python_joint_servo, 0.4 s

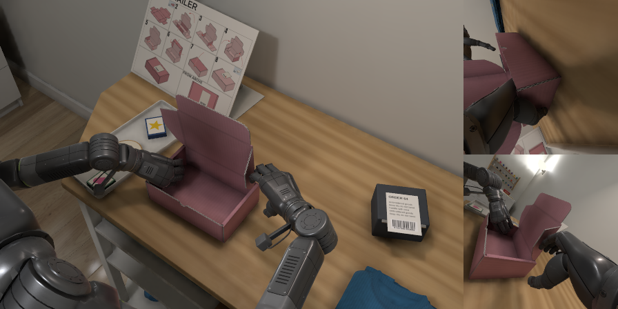R joints 36 41 -31 78 114 -58 -72, 529 -180 123, 21 53 -82, 30 76 57, 66, tips 15 6 125, 20 85 126, 4 88 125, -13 89 122, -27 88 110. L joints 16 23 -37 107 18 -55 -59, 486 96 24, 72 24 -65, -16 97 19, 3, tips 16 -38 124, 21 -57 124, 3 -56 125, -12 -54 121, -27 -55 109. Torso joints 333. Base. Camera -38 -626 1047, 49 46 -74, 68 -73 -1
right.servo_j([0.621, 0.708, -0.539, 1.363, 1.987, -1.011, -1.256])
right.gripper.move(0.066)
right.move_thumb(0.015, 0.006, 0.125)
right.move_index(0.020, 0.085, 0.126)
right.move_middle(0.004, 0.088, 0.125)
right.move_ring(-0.013, 0.089, 0.122)
right.move_little(-0.027, 0.088, 0.110)
left.servo_j([0.284, 0.398, -0.639, 1.869, 0.309, -0.957, -1.027])
left.gripper.move(0.003)
left.move_thumb(0.016, -0.038, 0.124)
left.move_index(0.021, -0.057, 0.124)
left.move_middle(0.003, -0.056, 0.125)
left.move_ring(-0.012, -0.054, 0.121)
left.move_little(-0.027, -0.055, 0.109)
torso.move(0.333)
base.move(0.000, 0.000, 0.000)

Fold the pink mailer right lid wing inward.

right.servo_j([0.513, 0.780, -0.644, 1.699, 1.641, -0.557, -0.785])
right.gripper.move(0.068)
right.move_index(0.022, 0.090, 0.125)
right.move_little(-0.028, 0.090, 0.109)
left.servo_j([0.270, 0.383, -0.645, 1.851, 0.258, -0.949, -1.015])
left.gripper.move(0.000)
left.move_thumb(0.019, -0.069, 0.108)
left.move_index(0.020, -0.043, 0.119)
left.move_middle(0.004, -0.047, 0.121)
left.move_ring(-0.012, -0.050, 0.120)
